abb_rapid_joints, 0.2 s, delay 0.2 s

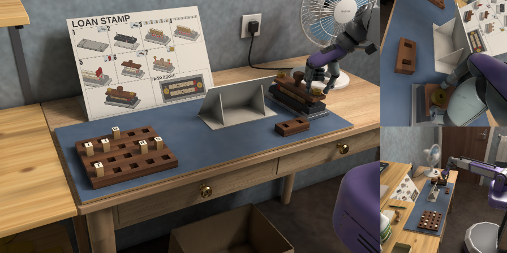R joints 27 83 139 37 -85 -96, 632 -178 96, 0 -2 -100, 43 90 -1, 17, tips 15 23 122, 15 73 123, 7 36 87, -8 32 78, -18 32 71. Torso joints 635. Base. Camera -188 558 566, 80 -33 -50, -38 -93 1
MoveAbsJ [27.3,82.9,138.9,36.5,-84.8,-96.1], vmax, fine, tool0;
g_MoveTo 17.0;
Set_thumb [14.7,22.7,121.6];
Set_index [15.1,73.0,123.1];
Set_middle [6.5,36.3,86.5];
Set_ring [-8.5,31.6,78.2];
Set_little [-18.4,31.9,70.6];
Set_torso [634.9];
Set_base [0.0,0.0,0.0];

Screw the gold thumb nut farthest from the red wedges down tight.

MoveAbsJ [22.9,83.6,222.1,25.2,-111.1,-135.0], vmax, fine, tool0;
g_MoveTo 16.8;
Set_thumb [14.7,22.8,121.7];
Set_middle [5.7,36.0,87.0];
Set_ring [-8.2,31.2,77.2];
Set_little [-18.1,32.0,71.0];
